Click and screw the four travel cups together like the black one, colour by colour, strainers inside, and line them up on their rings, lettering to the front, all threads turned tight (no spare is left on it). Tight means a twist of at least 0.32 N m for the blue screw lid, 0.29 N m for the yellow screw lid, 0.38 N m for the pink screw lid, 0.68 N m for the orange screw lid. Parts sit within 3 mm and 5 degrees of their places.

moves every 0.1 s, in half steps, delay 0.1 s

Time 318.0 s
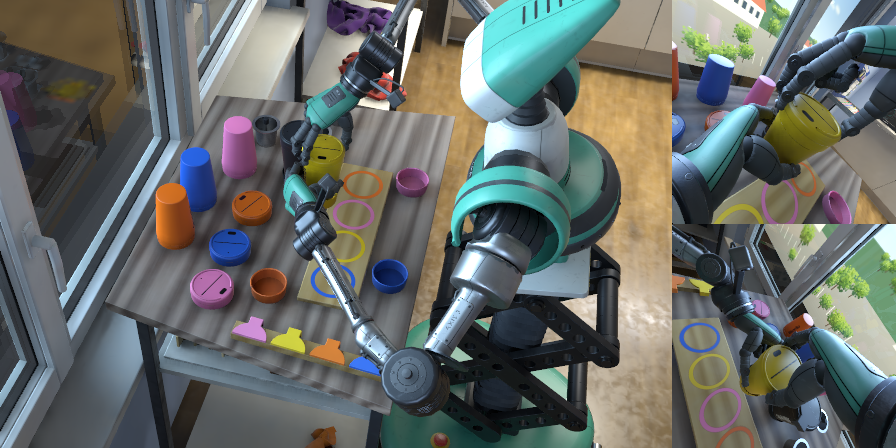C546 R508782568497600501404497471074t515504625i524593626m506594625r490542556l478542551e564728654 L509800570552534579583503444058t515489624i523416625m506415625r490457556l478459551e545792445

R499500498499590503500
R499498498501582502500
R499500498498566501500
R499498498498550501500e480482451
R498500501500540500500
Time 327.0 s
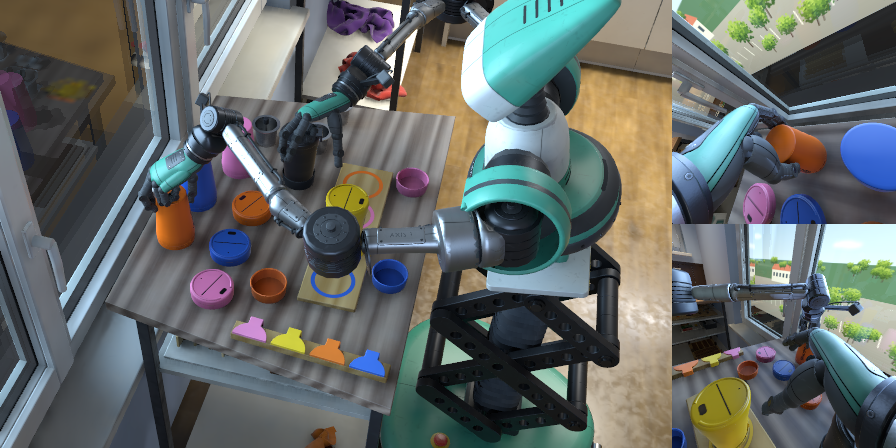C546 R501783565489575435407469480096t515491624i524602625m506602625r490540566l479539560e579757672 L434806557500600499597500526054t516487624i524418625m505418625r490460563l479461557e511767495

R471496529458552453500 L501418502l500500498
R471496529456548450500 L500398500r500500497l500500498
R470496527455544448500 L500390500
R470498527456540447500 L504390499504500499500t505445477i496530493m499530490r500499497l500499498e500444512
R471498526455538446500 L512392497512498497500t505447479i496529494m499529491l500499498
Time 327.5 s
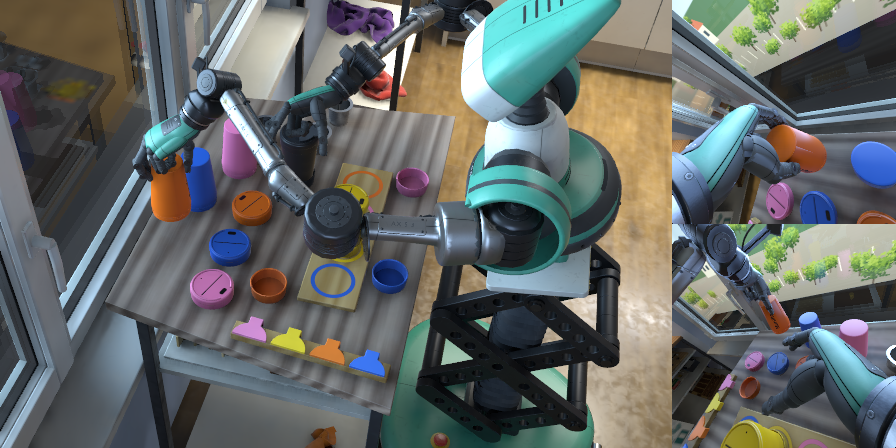C546 R493782572485552416405514526096t515491624i524602625m506602625r490540566l479539560e579763672 L434783557500600500597500526054t515487625i525418625m507418625r491460559l479461554e510758498

R473496527456534443500e491496497 L522406490526496493500t505449480i496527494m499528491l500499498
R470498527455528441500e491494497 L539440487548494486500t505450481m499527492r499499498l500499498
R469498525456524440500 L552476481566492481500
R469498525455520438500 L557504477573492476500t505450482r499499499l500499499
R470498524452516438500 L560520478574494474500
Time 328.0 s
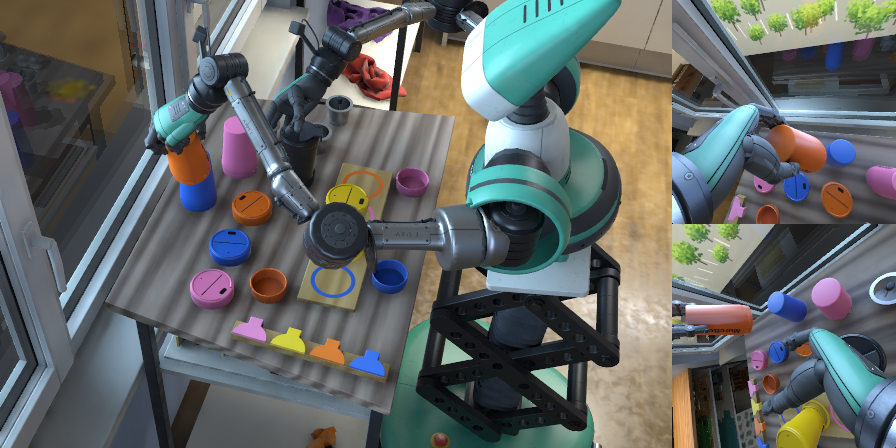C546 R485781579481525405437571531096t515491624i524602625m506602625r490540566l479539560e576763670 L444767556509592538594480527054t515487625i524418625m506418625r490459556l478459551e511755488

R473498525455512441500 L560530482575494473500t505450481r500498500
R476498522459510448500 L561538484575494473500e552592400
R484498515469508460500 L563546483574496471500e568588403
R489500509481506474500 L562548486572498472500e579584413
R495498503490504488500 L562546488571496473500
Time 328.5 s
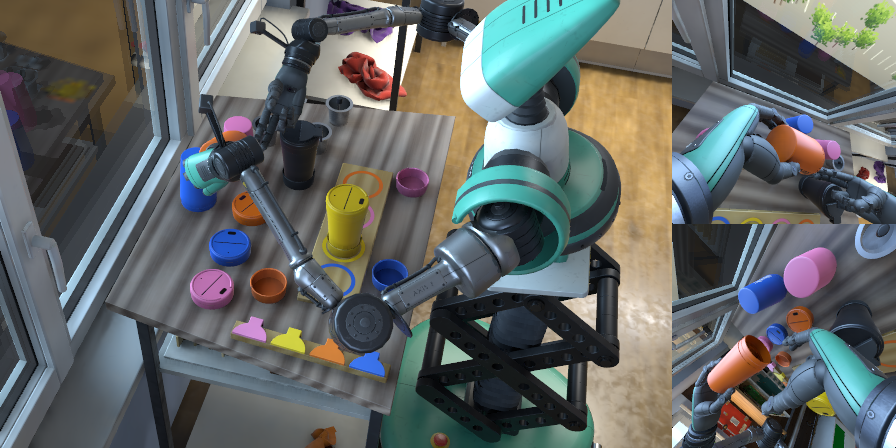C546 R478779584477501403480598506096t515491624i524602625m506602625r490540566l479539560e571767667 L460774553523546586585447506054t515487624i524418625m506418625r490457556l478458551e522778462

L556544490562496474500
R501500502500500500500 L541532493547498481500
R501500502 L526520495532498486500
L513510498
L506504501506500498500t505451482
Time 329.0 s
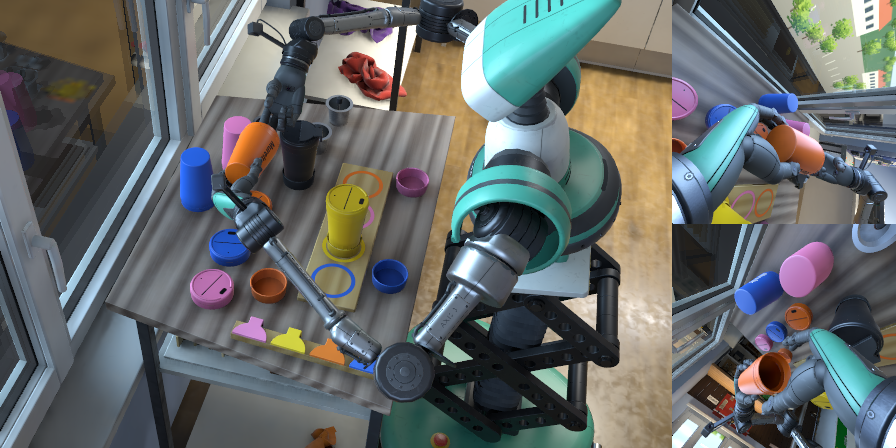C546 R478780584476499403483599503096t515491624i524602625m506602625r490540566l479539560e571767667 L471780552524501597575436483054t515487624i524418625m506418625r490457556l478458551e540792449

hold
L500500500
R501500494
R504506481497504502500
R504510469492506503500
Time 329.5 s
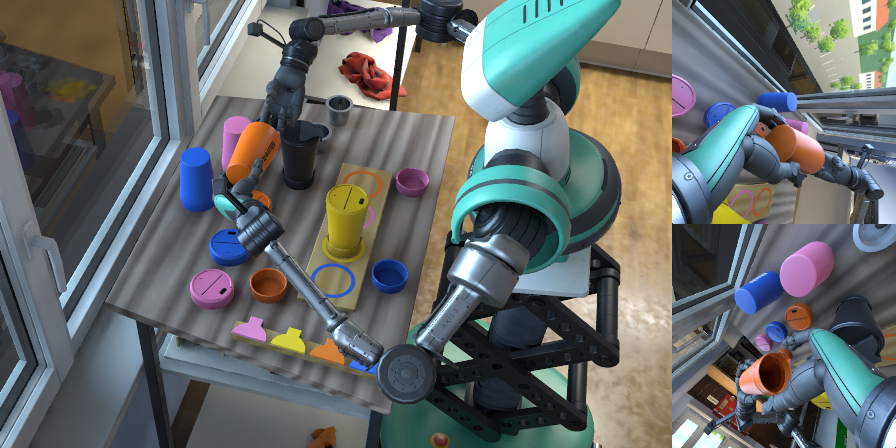C546 R478780584476499403483599503096t515491624i524602625m506602625r490540566l479539560e570767666 L471780552524500597575437482054t515487624i524418625m506418625r490457556l478458551e541793449

R497508462
R493502459t500506501i500497500m500496500
R489498462500502500500t500512501i500491500m500491500
R491498472t500514501i500489500m500488500
R497498485t499511500i500489500m500488500
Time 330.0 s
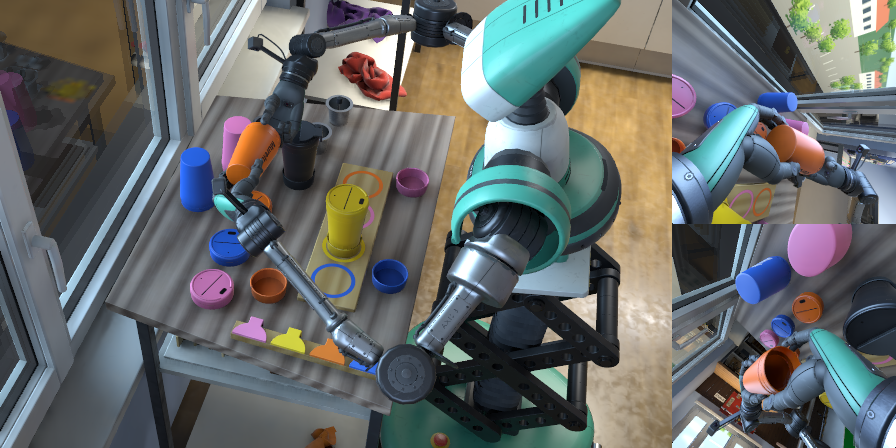C546 R476781574473496404482598501082t516499625i523596626m506596625r490540566l479539560e568769664 L471781552524500597575436482054t515487624i524418625m506418625r490457556l478458551e541793449

R499500496t499510500i500489500m500488500 Lt503466492i498518497m500518496
Rt500501500i500499500m500499500 Lt501492500i499504500m500504500
Rt501525498i499490500m500489498r500500498l500501498 Lt500501500i500499500m500499500
Rt503548490i499480499m500479496r500500497l501500497 Lt500501500i500498500m500498500
Rt505560481i498471497m499471493 Lt500501500i500498500m500498500
Rr500500497l501501497 L502498499t500501500i500498500m500498500
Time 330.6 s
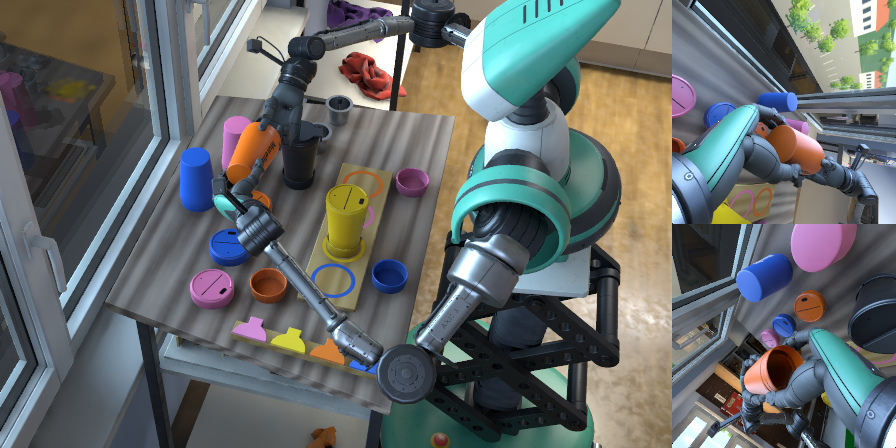C546 R476781573473496404482598501068t515506625i524589626m506589625r490540565l479539558e566769663 L471781552524500597575436482058t515490625i525417625m505416625r490457556l478458551e541793449

Rt506558479i497468495m499468492r500500497l501501497 Lt500506499i499494500m501494500r500501502l500501501
Lt500510499i499489500m501487500r500502505l501503503
R502498503501500502500t505558479r500500497l500500498 L498500494t500513500i499485500m501483500r500501504l501502505
R506500513506498506500 L491498472t500509500i500490500m500489500r500503504l500501503
R509500511515494516500r500501497l500500498 L485496448t500504500i500497499m500497499r500502504l500500502
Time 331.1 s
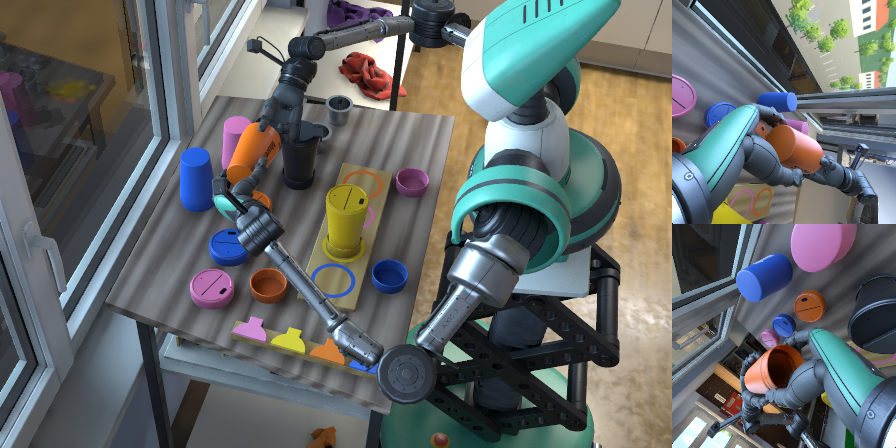C546 R476781573473496404482598501066t517508625i523589625m505589625r490540560l479540554e567769664 L471780551524500597575437482080t515499624i524405626m506403626r490458560l479461554e541793449

R508502490531490530500t503556480l500501498e499476503 L479490423i500502500m500503500l500500502
R504504466544488543500t503555482i498469496m501469493r500501498e488464496 L476486408i500503500m500505500
R504504452554486551500 L473480396r500500502
R504504447557484554500t503553483i499470496m501470493r499501499l500501499 L472478394l501500502
R506504446557482554500i498471496m500471493r499501499 L472474394
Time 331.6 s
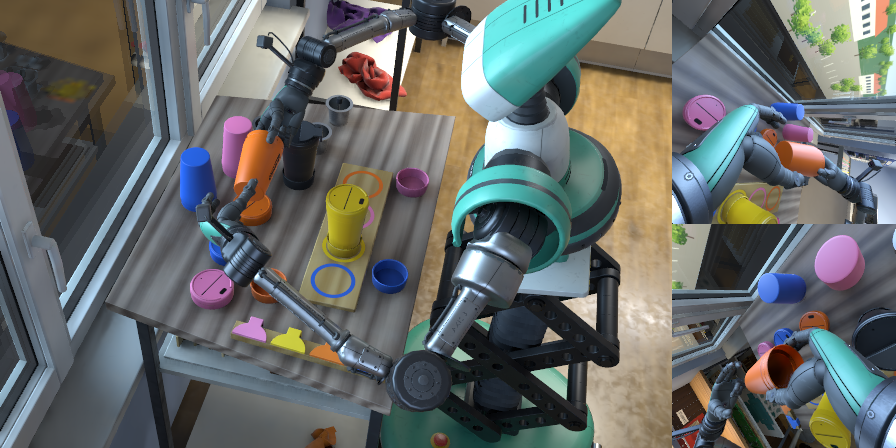C546 R478783569479519404453584526066t516508625i523589626m506589625r490541557l479541552e565762663 L466778531524500597575436482085t515503624i524403626m506403625r490460564l478461557e546789443

R504506447555478552500 L474478402r500499501
R504506447554472551500t503552484r500501499 L480482422l500500501
R504504447553466549500i498472496e468474469 L486486449l500500501
R504506447553460544500i498472497e468470466 L494492476
R504506447552454540500e469470463
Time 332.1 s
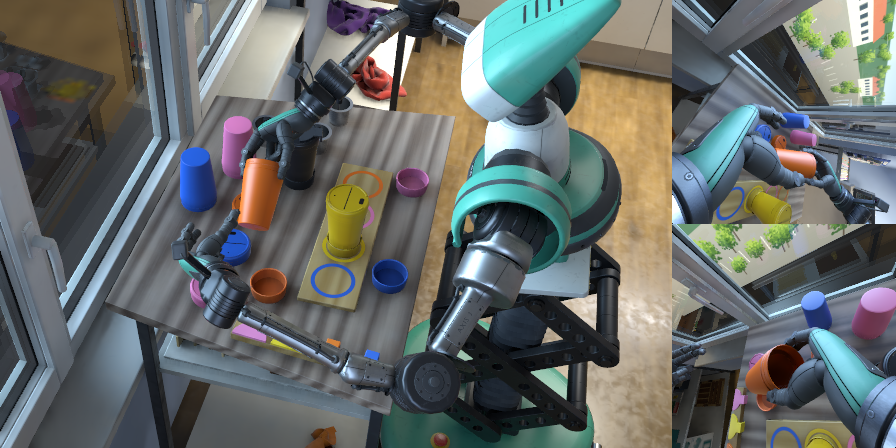C546 R480786555483554418415534540066t515508625i524589625m506589625r490543556l478542551e557756656 L460773509524500597575436482084t515503624i524404626m506404625r490460566l479461559e546785440

R503506446551452538500t504551485i498473497m500472494e469470460
R505508445550450537500e472470461
R505508445550446532500e473466455 L500500500
R505506445548442526500e474460450
R503506446545440521500e475458443
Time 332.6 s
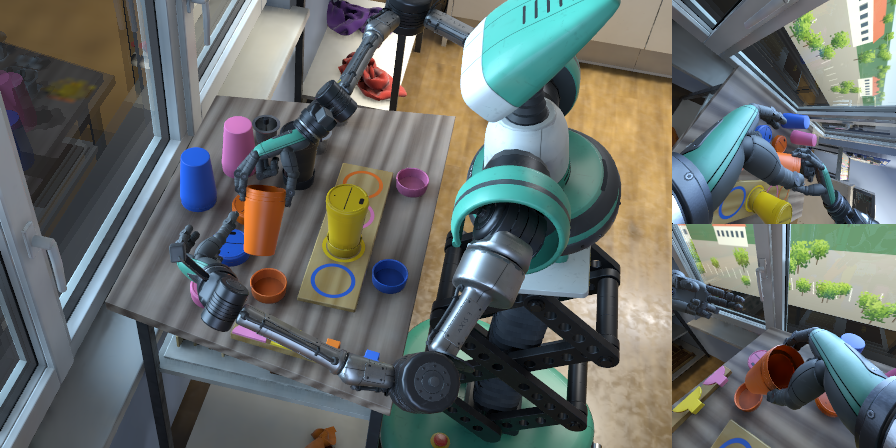C546 R481790542490582444401489502066t514507625i524588625m506590625r490543556l478542551e549748645 L459773508524500597575436482084t515503624i524404626m506404625r490460566l479461559e546785440

R503510446543436515500e475466440
R502508444543434510500e474478434
R503508446543432508500t505551485i497473497e470498429
R504510447542434509500e471512426
R504510452536440508500e475518428
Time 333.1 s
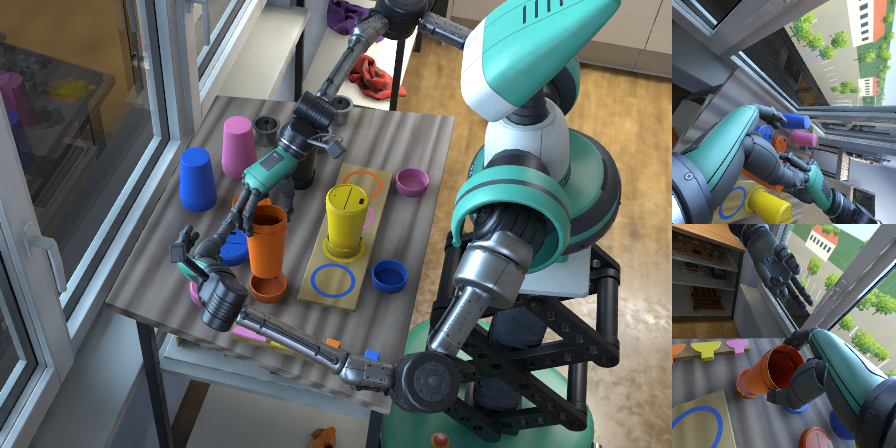C546 R482793528501598478419488443066t515507625i524589625m506590625r490543556l478542551e542741628 L460773508524500597575436482084t515503624i524404626m506404625r490460566l479461559e546785440

R505512463528456506500e483514442
R505516478517474504500e490512463
R502506492507488503500
hold
Rt505552484i498472496
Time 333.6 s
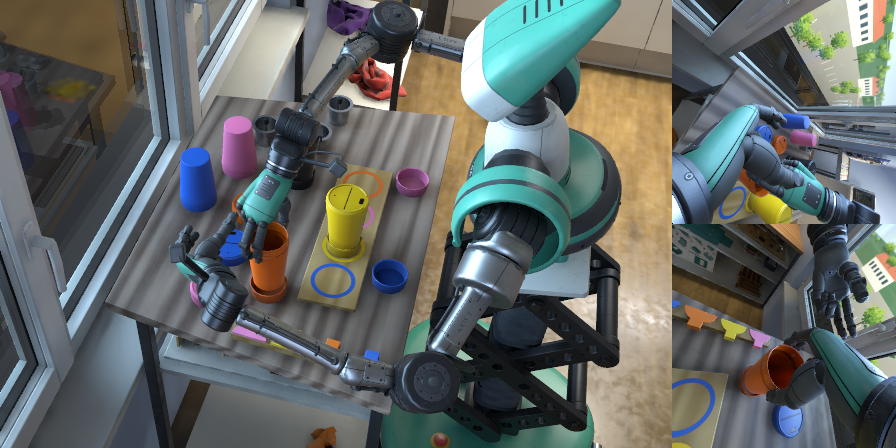C546 R483796521500600500444500417066t515507625i524589625m506589625r490543556l478542551e538744615 L459773508524500597575436482084t515503624i524404626m506404625r490460566l479461559e546785440

hold
R501506502
R502524503498500501500
R503540505496500501500
R503546505t503551485i497473497
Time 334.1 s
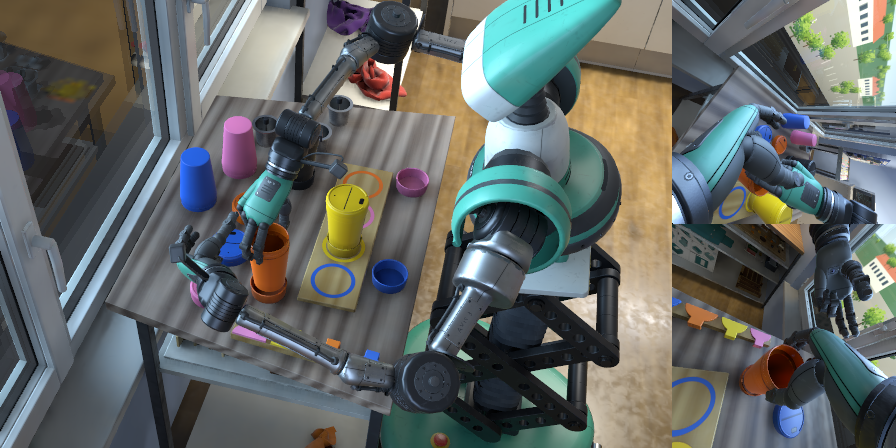C546 R483798521500600499444499417066t517507625i524589625m506589625r490543556l478542551e538745616 L460773508524500597575436482084t515503624i524404626m506404625r490460566l479461559e546785440

R503546505
R503542505
R503548508t503554483i498472497m500472494
Rt504557480i498469496m500470493
Rt504558479m500469492
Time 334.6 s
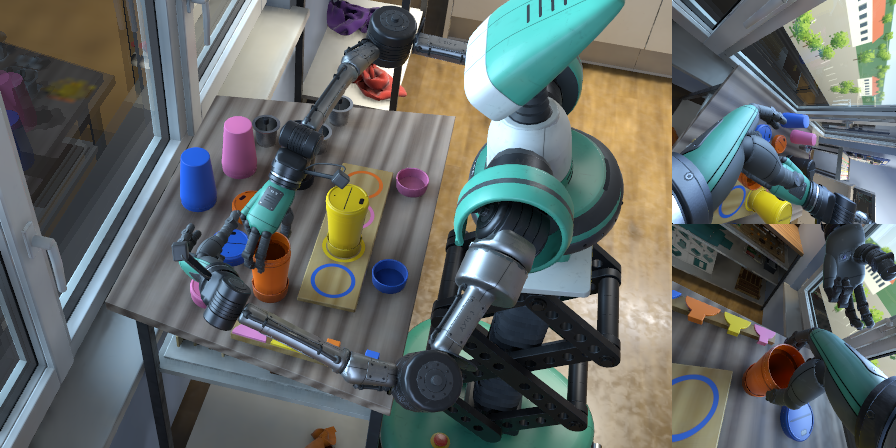C546 R484805522498600496444495417066t516508625i523589625m506589625r490543556l478542551e538749618 L461772508524500597575437482084t515503624i524404626m506404625r490460566l479461559e546785440

hold
Rm500469493
Rt504556480m500470493
R499536506
R499532506t504555481i498470496
R501524504
R499514503t502538492i498480499m500480497
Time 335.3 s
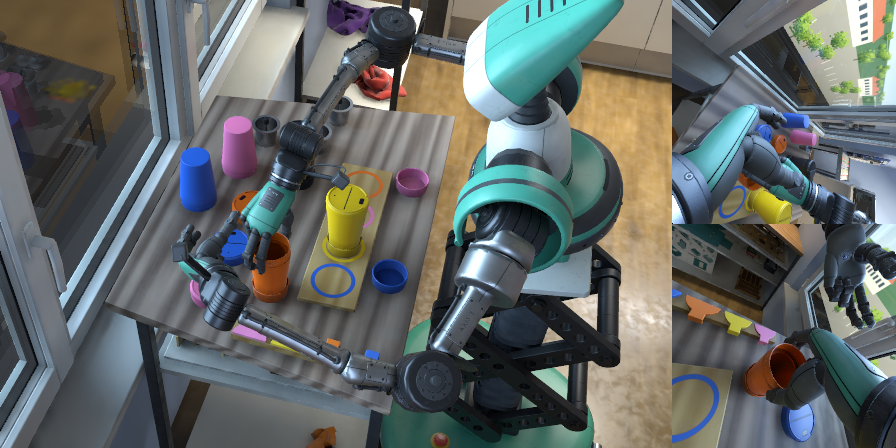C546 R484805522498600496444495417065t517508624i525588625m506589624r490543556l478542551e538749618 L460772508524500597575437482084t515503624i524404626m506404625r490460566l479461559e546785440

R500506500t500509500i499495500m500495500
R500500500t500499500i499501500m500501500
Rt500499500i500502500
Rt500499499i500502500m500502500
Rt500499499i500502500m500502500
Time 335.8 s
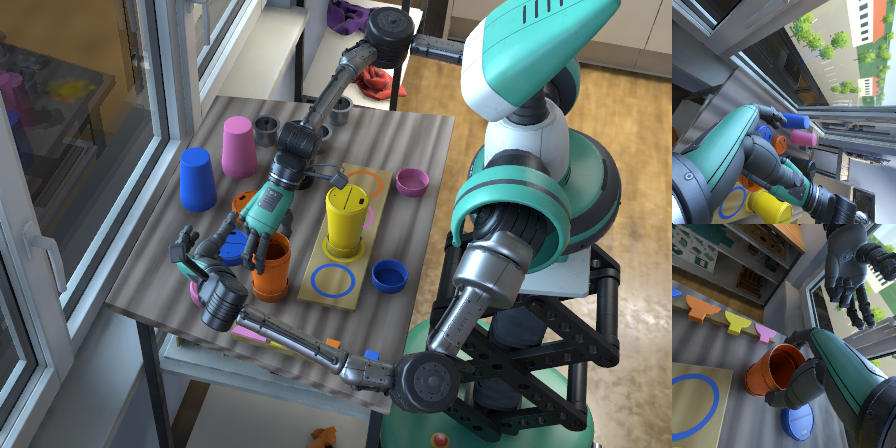C546 R484805522499600497444497417071t517505624i524591625m506591624r490543556l478542551e538749618 L459773508524500597575436482084t515503624i524404626m506404625r490460566l479461559e546785440

Rt500495499i500506500m500507500r500499502l500499501
Rt499487500i500511500m500511501r500497503l501497503
R502492499i499509500m500512500r500498506l501498505
R502472499t499493501i499507500m500507501r500499504l500499503
R500450500t499500500i499501500m500501500r500500503l500500502
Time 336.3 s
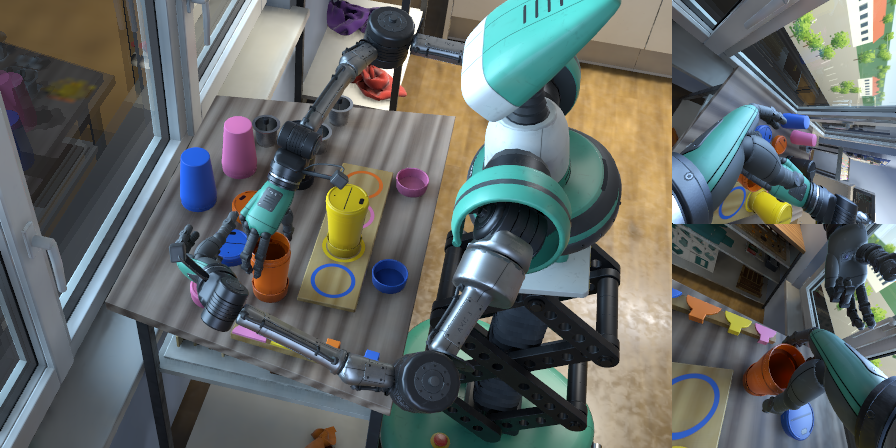C546 R484803522500600497444498417096t516492624i524603625m506604625r490540561l479539555e538748618 L459773508524500597575436482084t515503624i524404626m506404625r490460566l479461559e546785440

R500426500i500499500m500497500r500500502l500500502e505464497
R505416508t500502500i500496500m500496500r500500502
R523430535m500496500r500500502
R540450565r500500502l500500502 L503500508497502502500t500495500i500503500m500504500
R551468586500500500500r500500502e536482591 L504502531490504511500t500489500i500509500m500509500
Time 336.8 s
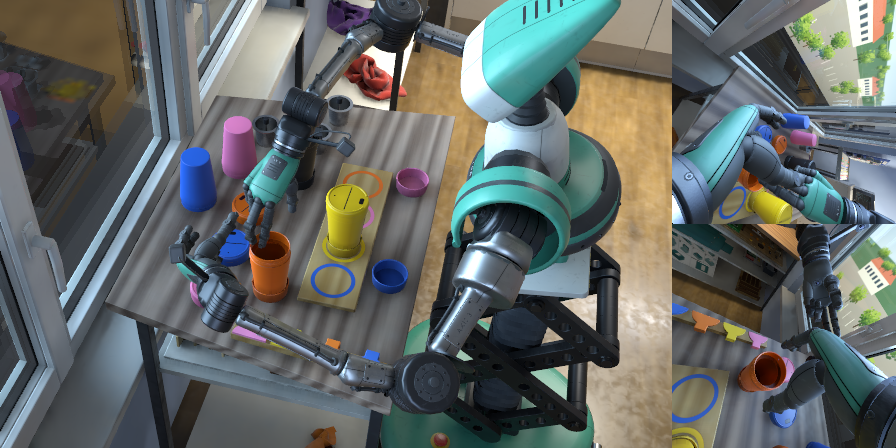C546 R487787526499600498444498417089t515494624i523596627m506600625r490540564l478539557e540741621 L459773508524500597575436482084t515503624i524404626m506404625r490460566l479461559e546785440

R556478593i501504498r500500502e544484593 L508504559485506521500t500487500i500511500m500512500
R557486594i501504498l501500501e552490595 L512508585479508533500t500487500i500511500m500512500
R557484592i501504498l501500501 L517510603474512541500t500488500i500511500m500512500
R557488592i500504498 L519514614471512543500t500489500i500511500m500512500
R556484593i500504498 L518508615469512544500t500490500i500512500m500512500
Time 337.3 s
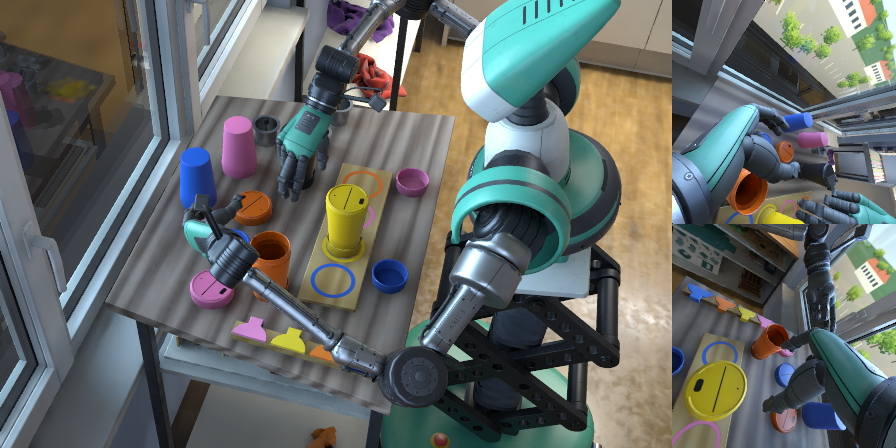C546 R501781550498600497444497417088t515494624i524595627m506599625r490540566l479539559e552738645 L462776527529524593588455485050t515485624i524419626m506421626r490460566l479461559e542787444

R557484594i500504498e575510578 L520512616469512544500t500491500i500512500m500511500
R558484593i500505498e580506572 L520512616472512545500t500492500i500506500m500505500
R557482592i500505498 L520512616471514543500t500498500i500505500m500504500
R557484592 L519512614470518541500t500497500
R557486594i501504498 L519514617469522537500t500496499i500505499m500504499
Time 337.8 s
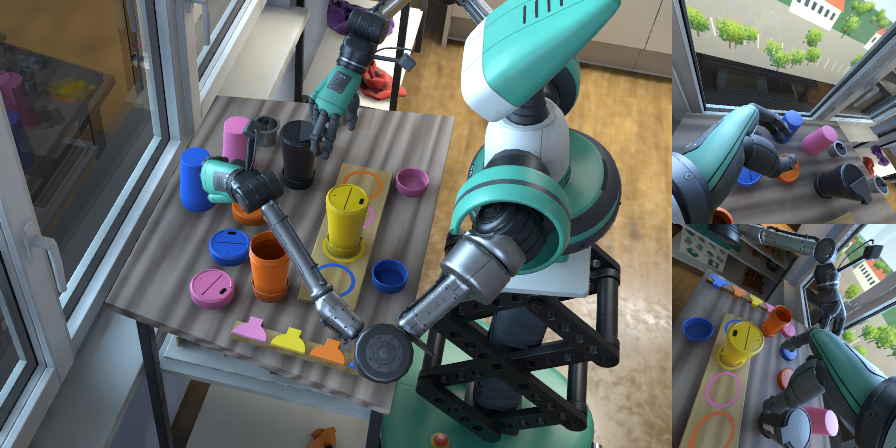C546 R516776577498600497444497417088t515494624i523596627m506599625r490540566l479539559e576742668 L467781560522562575597490479027t515475624i524433626m506433626r490460566l479461559e528788459

R557484594i501504498 L517514618468526535500t500501500i500501500m500501500
R556484593i501504498 L519512617469528532500t500499500e448476593
R557484592i500504498 L519512617467530531500
R556484590i500504498 L519514617466532529500
R552486583i500504498 L520516618466532529500
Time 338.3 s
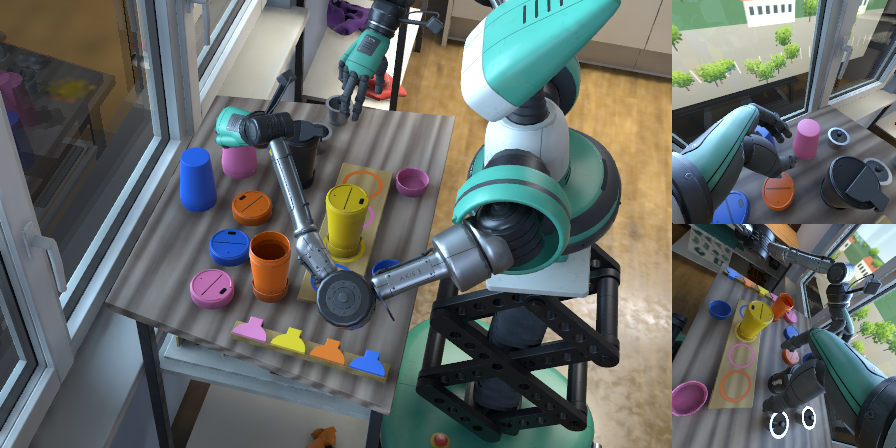C546 R529772599498600497444497417088t515494624i523595627m506599625r490540566l479539559e597748677 L471785587518584551590507457023t515473624i524434626m506434626r490460566l479461559e517784478

R539490568i500504498 L521518617466532529500
R527494545i500504498 L520524616467530526500
R514498522i501505498 L519536609468530523500
Ri501505498 L517550603470530520500
L514564596472528516500e523468605
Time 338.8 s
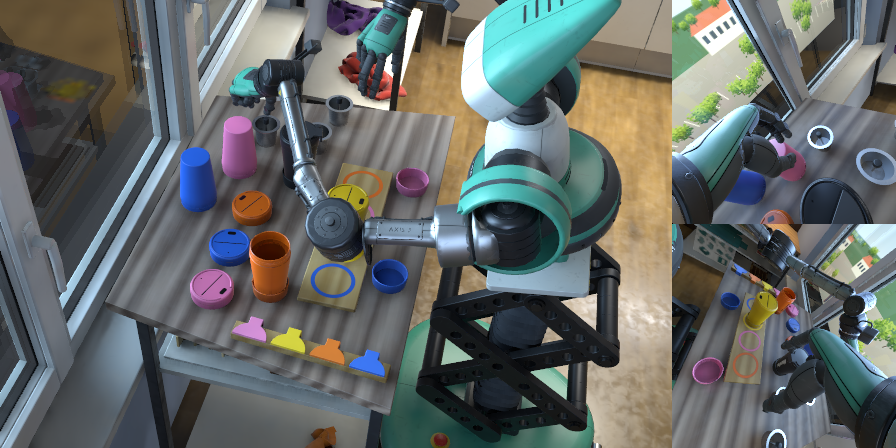C546 R536770612499600498444497417088t515494624i523595627m506599625r490540566l479539559e613753678 L475792616507598518571508430023t515472624i524434626m506434626r490460566l479461559e513774509

Ri500504498 L514570584475526514500e527462592
R500498500i500504498 L509558561482520509500e526466574
Ri500504498 L506540539489512505500e522476552
L502520518
L501506504500500500500
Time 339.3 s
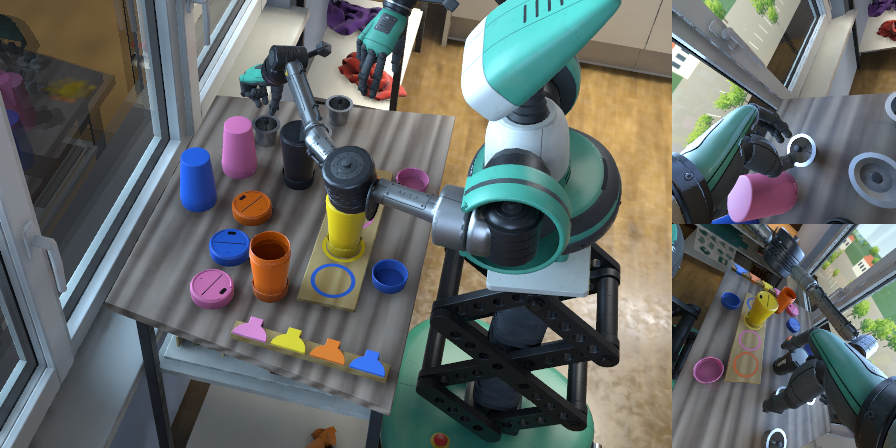C546 R536770612499600498444498417088t515494624i523595627m506599625r490540566l479539559e613752678 L478806632500600499557499418023t515472624i524434626m506434626r490460566l479461559e519765532

L499500498
hold
hold
L498520501e500502500
L498540501t500498500i500504500m500503500e500504500
